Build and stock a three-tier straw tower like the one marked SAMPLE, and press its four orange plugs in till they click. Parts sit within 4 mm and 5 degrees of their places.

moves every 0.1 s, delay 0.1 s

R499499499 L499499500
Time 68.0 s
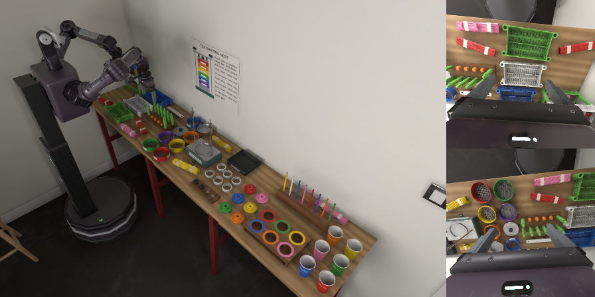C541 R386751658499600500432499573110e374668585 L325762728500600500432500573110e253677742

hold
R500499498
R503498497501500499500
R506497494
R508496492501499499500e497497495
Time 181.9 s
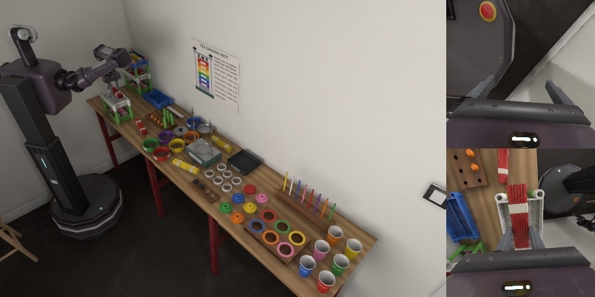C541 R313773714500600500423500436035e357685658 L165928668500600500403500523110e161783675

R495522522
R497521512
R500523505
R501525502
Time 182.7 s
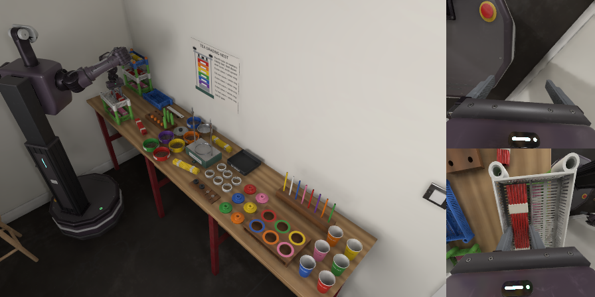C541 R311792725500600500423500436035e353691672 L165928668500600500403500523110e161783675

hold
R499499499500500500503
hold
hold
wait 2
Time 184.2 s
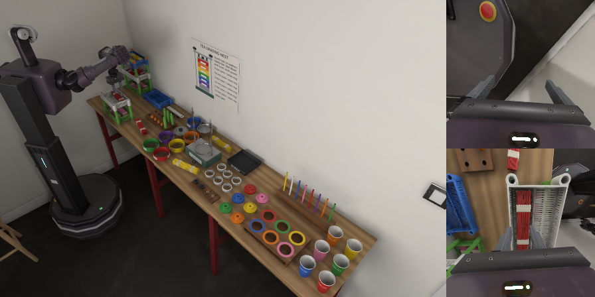C541 R315780724500600501431500428038e354685666 L165928668500600500403500523110e161783675

R506491498500495499500
R502495499500497500500
hold
hold
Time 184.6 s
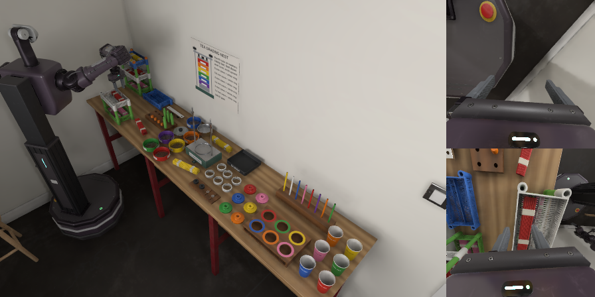C541 R318776724500600500439500421046e355684663 L165928668500600500403500523110e161783675

hold
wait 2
B500500496
B501500485
B502500469
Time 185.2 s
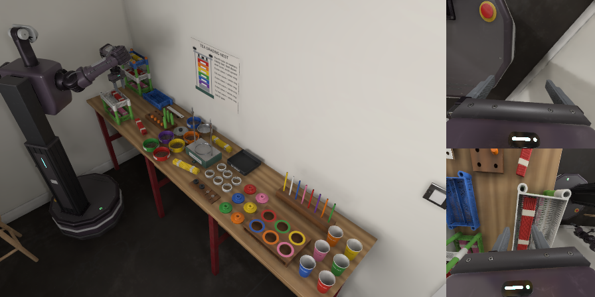C541 R319776723500600500438500422046e355684662 L165928669500600500403500524110e161783675

B503500453
B503500442
B503499435
B504499433
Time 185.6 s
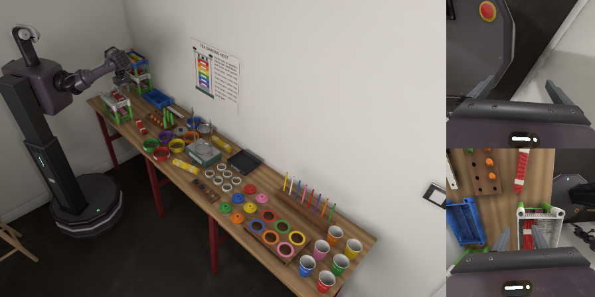C541 R332776710500600500427500432046e358684647 L171928679500600500408500538110e168783685

B504500434
B503500440
B502500450
B502500464
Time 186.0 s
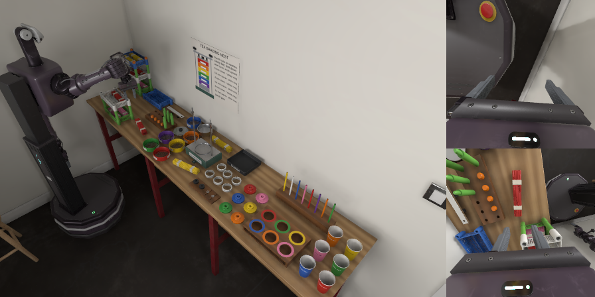C541 R346776691500600500415500447046e359684623 L182928691500600500417500555110e180783698

B501500480
hold
hold
hold
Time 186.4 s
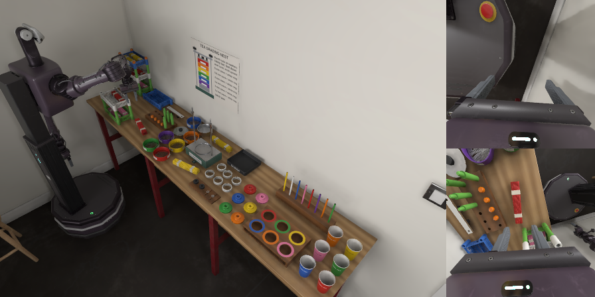C541 R349776685500600500413500452046e359684614 L185928694500600500420500560110e185783702

hold
hold
R500507499
R501516498
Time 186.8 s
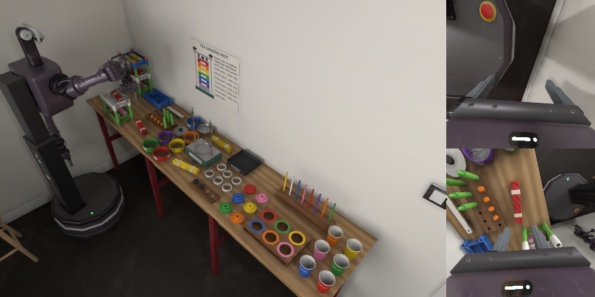C541 R349776685500600500413500451046e359684615 L185928694500600500420500560110e185783702

R505528496
R508538495
R510542493e507524503
R510539493e507527501
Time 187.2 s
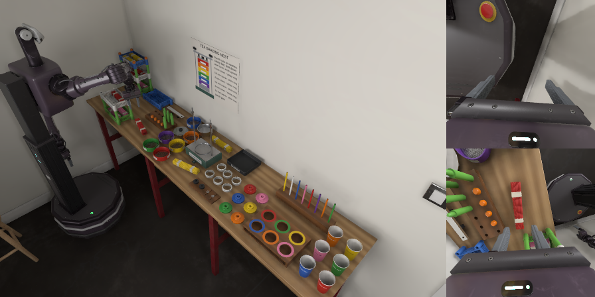C541 R351790684500600500413500451046e360690616 L185928694500600500420500560110e185783702

R507533495e505524502
R503526497e503518504
R501517499e502513503
R500509499e501509502
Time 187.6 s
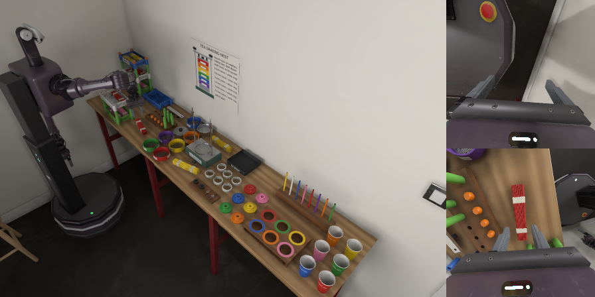C541 R354804682500600500413500451046e363699617 L185928694500600500420500560110e185783702

R499504499
hold
hold
hold
R499506499
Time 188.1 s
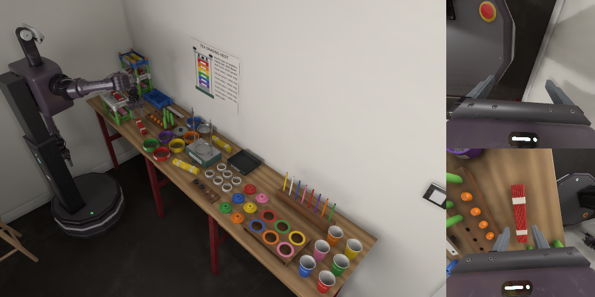C541 R354806682500600500413500451046e363702617 L185928694500600500420500560110e184783703

R500514499e501511505
R500525497e502519504
R501532496
R501532497
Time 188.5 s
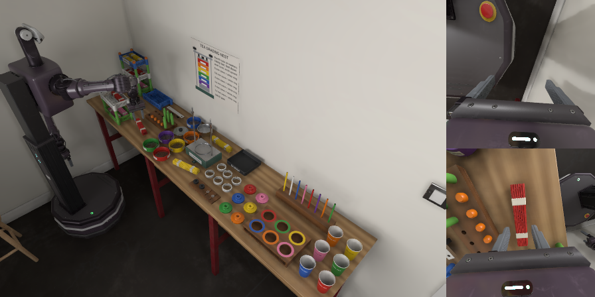C541 R354812682500600500413500451046e364706617 L185928694500600500420500560110e185783702

R500525499
R499516500e500513504
R499509500e500512501
R499504499
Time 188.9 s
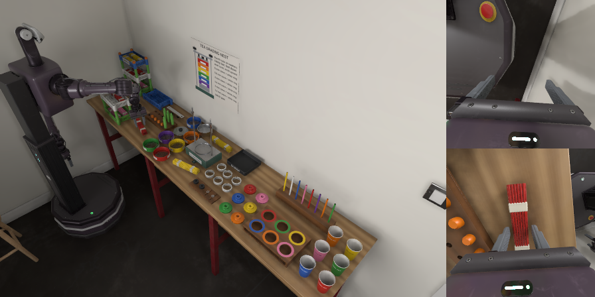C541 R355823681500600500413500451046e364712620 L185928694500600500420500560110e185783702

hold
hold
R499499500500500500488
hold
hold
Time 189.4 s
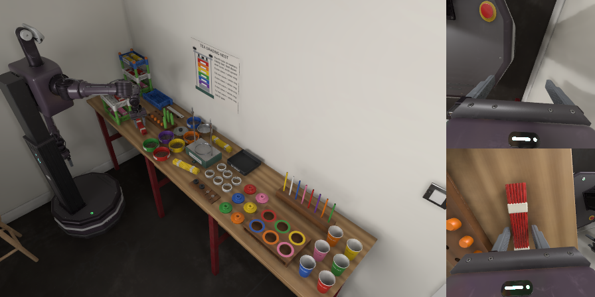C541 R355825681500600500413500451046e364714620 L185928694500600500420500560110e184783703

R500499499
hold
R499499499500501500497
R499499500
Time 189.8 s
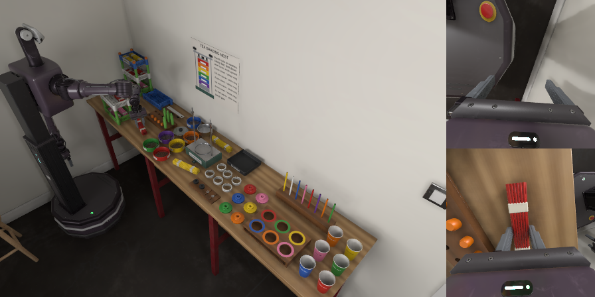C541 R355825681500600500412500452035e364714619 L185928694500600500420500560110e184783703

hold
hold
R499490499
R499480499
R499465500
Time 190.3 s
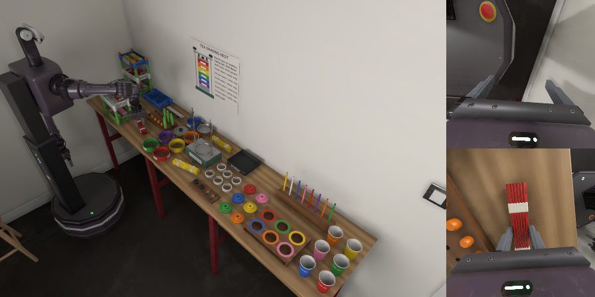C541 R355823681500600500412500452035e364713619 L185928694500600500420500560110e184783703

R499454499
R498447500
R497446501499499499500e499480492
R493447504e498474499
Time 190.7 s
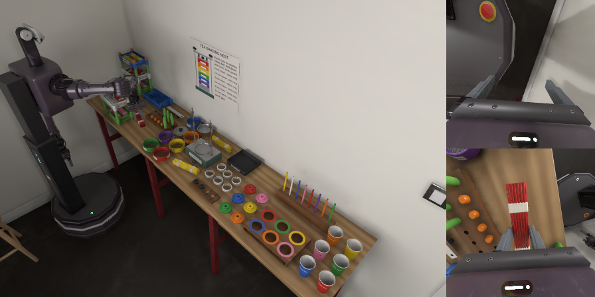C541 R354805681500600501412500452035e364707613 L185928694500600500420500560110e184783703

R489449508500498500500e495467506
R483452512e492461512
R477454516499497500500e490460518
R470461520499496500500e488463525
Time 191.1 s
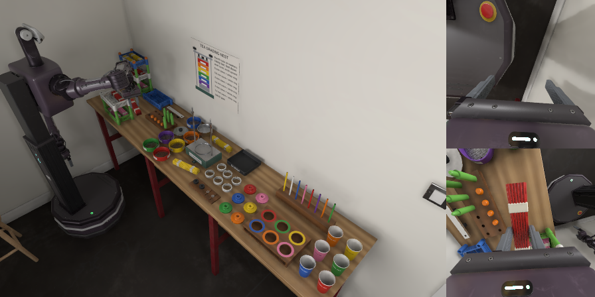C541 R350783684500600501413501450035e361693614 L185928694500600500420500560110e185783702

R465470524500495500500e487470530
R460480528500495501500e486475535
R458488530500495501500e483478539
R459495530500494500500e483486541
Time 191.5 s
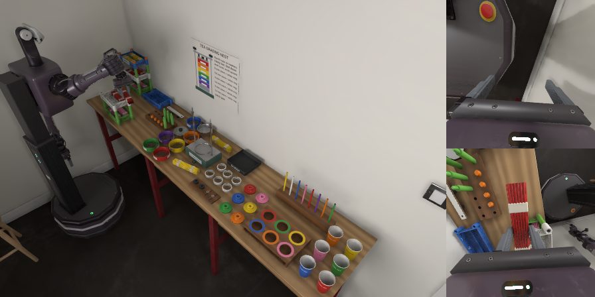C541 R335769695500600500417500444035e356679626 L185928694500600500420500560110e185783702

R461500528500494500500e485494540
R466504524500496500500e487499535
R474506518501497500500e489501527
R483505511501497501500
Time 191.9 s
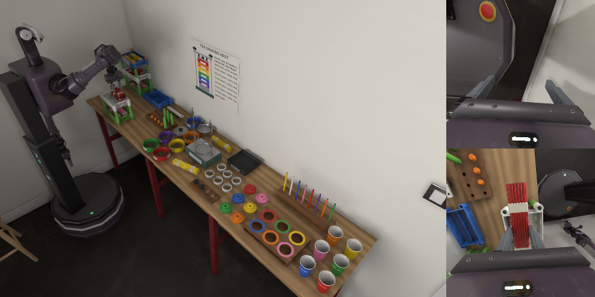C541 R319769707501600499421500438035e348675643 L185928694500600500420500560110e185783702

R490503506
hold
hold
hold
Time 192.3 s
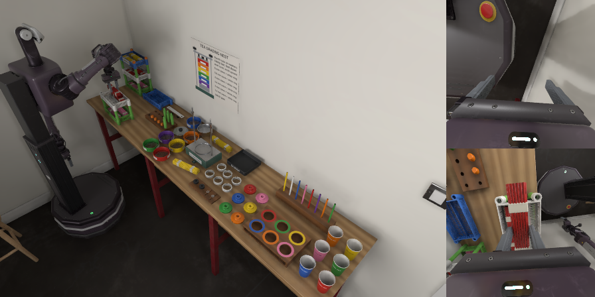C541 R313771711500600500423500436035e346676648 L185928694500600500420500560110e185783702

hold
hold
hold
R500500498
hold
hold
R500499499
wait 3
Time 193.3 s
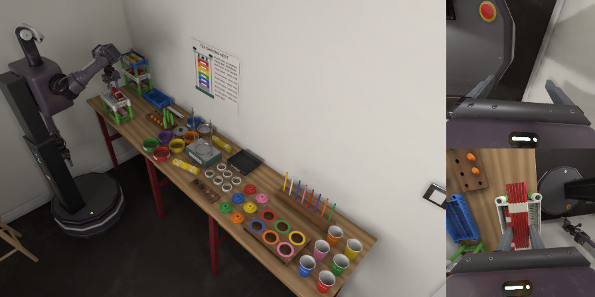C541 R313771711500600500423500436035e346676648 L185928694500600500420500560110e185783702

hold
R492505502
R484511506
R476518511
R473523513500499499500
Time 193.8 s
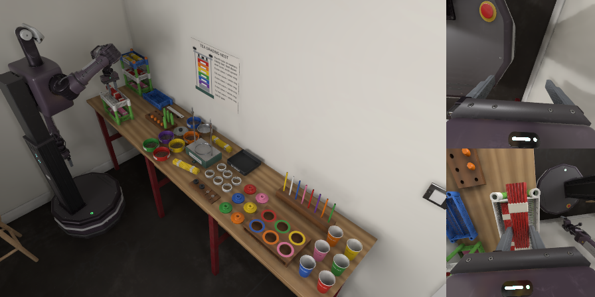C541 R309774713500600500423500436035e345677651 L185928694500600500420500560110e185783702

R478523509
R487521505
R494523500e497512511
R498525497e499512508
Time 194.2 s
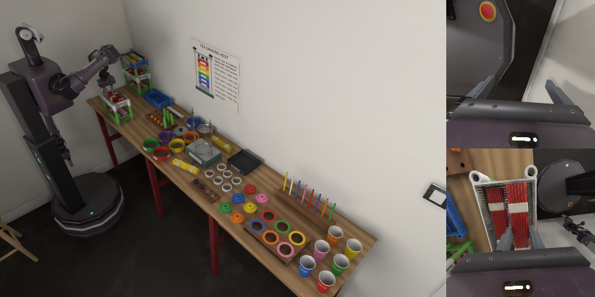C541 R300784717501600499424500435035e341683662 L185928694500600500420500560110e185783702

R499520497e500510506
R499513498e500507504
R499506498
hold
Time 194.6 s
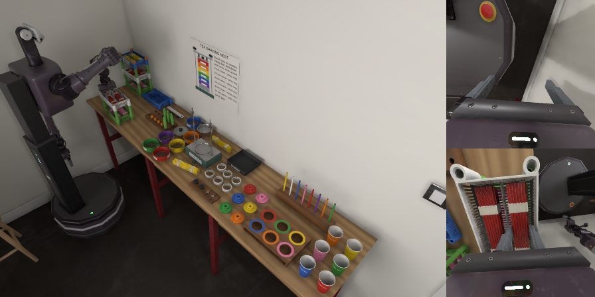C541 R300792716501600500424500435035e340687664 L185928694500600500420500560110e185783702

hold
R500499499
R500499499500500500503
hold
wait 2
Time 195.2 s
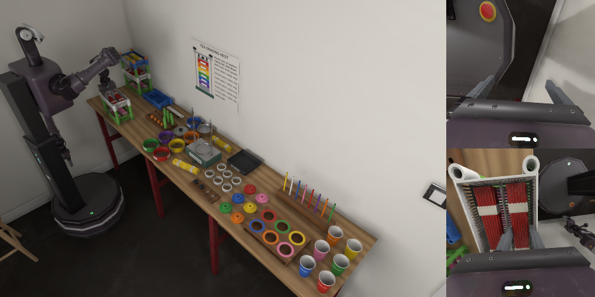C541 R300792716501600500424500435038e340687665 L185928694500600500420500560110e185783702

hold
hold
R500491499
R502482498
R510475496
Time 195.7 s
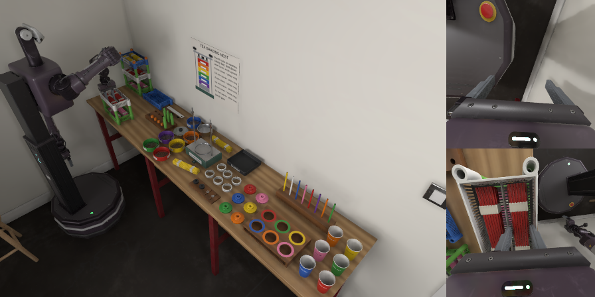C541 R300790716501600500424500435038e340687664 L185928694500600500420500560110e185783702

R522474494
R537481492
R549491490500499500496e516492471
R555498488e516496471
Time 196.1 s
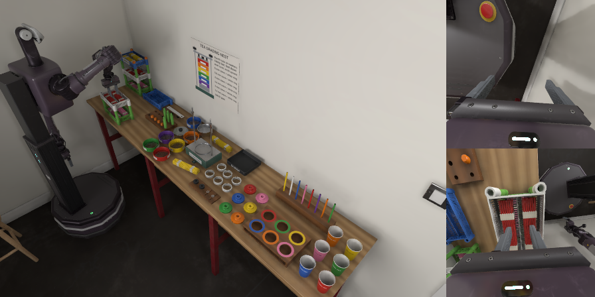C541 R312781714501600500424500435038e345682656 L185928694500600500420500560110e185783702

R555502488e515501474
R553504489500499500500e513504478
R553505489e513510480
R553507489e513514482
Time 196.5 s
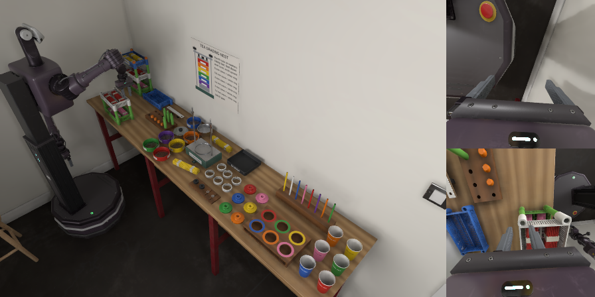C541 R336782710500600500425500434034e351681644 L185928694500600500420500560110e185783702

R553509489e511514485
R553508489500499500500e510515487
R553509489e508515491
R552510489e506513495
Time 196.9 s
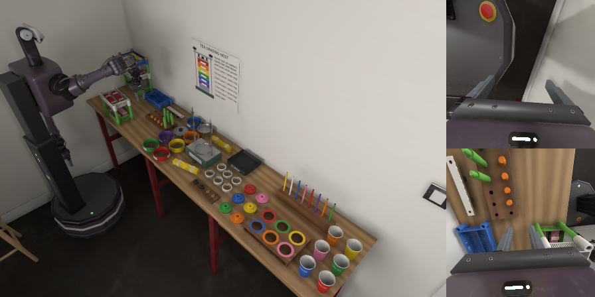C541 R360786706499600500426499433034e357688637 L185928694500600500420500560110e185783702

R551510489e505515498
R550510490500499499500e503514502
R548509491e502516506
R541508492e502518508
